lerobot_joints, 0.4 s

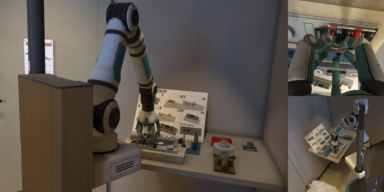R joints -22 18 124 0 32 -51, 483 176 77, 11 4 -99, 28 96 7, 40, tips 0 -29 147, 23 -7 144, 16 23 146, -16 22 146, -27 -9 146. Torso joints 709. Base. Camera -437 -701 528, 70 69 -19, 71 -70 5
{"j1.pos": -22.5, "j2.pos": 18.0, "j3.pos": 123.7, "j4.pos": 0.0, "j5.pos": 31.5, "j6.pos": -50.7, "grip.pos": 25, "thumb_x.pos": 0.0, "thumb_y.pos": -28.6, "thumb_z.pos": 146.6, "index_x.pos": 22.7, "index_y.pos": -6.9, "index_z.pos": 144.5, "middle_x.pos": 16.4, "middle_y.pos": 22.5, "middle_z.pos": 146.2, "ring_x.pos": -16.5, "ring_y.pos": 22.5, "ring_z.pos": 146.4, "little_x.pos": -26.8, "little_y.pos": -8.6, "little_z.pos": 146.4, "t1.pos": 709.0, "forward.pos": 0.0, "left.pos": 0.0, "turn_left.pos": 0.0}

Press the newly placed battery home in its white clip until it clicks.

{"j1.pos": -22.8, "j2.pos": 15.9, "j3.pos": 123.3, "j4.pos": 0.3, "j5.pos": 32.4, "j6.pos": -49.9, "grip.pos": 25, "thumb_x.pos": 0.0, "thumb_y.pos": -27.9, "thumb_z.pos": 146.8, "index_x.pos": 34.5, "index_y.pos": -11.9, "index_z.pos": 149.8, "middle_x.pos": 16.6, "middle_y.pos": 22.6, "middle_z.pos": 146.2, "ring_x.pos": -16.7, "ring_y.pos": 22.6, "ring_z.pos": 146.4, "little_x.pos": -27.3, "little_y.pos": -9.3, "little_z.pos": 147.1, "t1.pos": 709.0, "forward.pos": 0.1, "left.pos": -0.1, "turn_left.pos": 0.0}
